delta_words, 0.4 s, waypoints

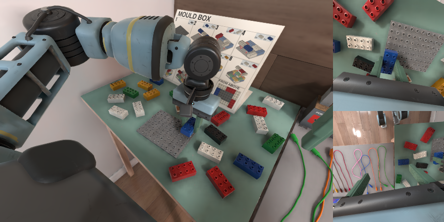R 251 166 79, 0 100 0, -82 0 57, 110. L 74 331 281, 0 100 0, -79 0 61, 31. Base. Head 35 44. Camera 375, 0 69 72, 100 0 0

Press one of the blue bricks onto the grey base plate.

L left 1 down 14 near 4 tipaway 0 close 31 B500500500
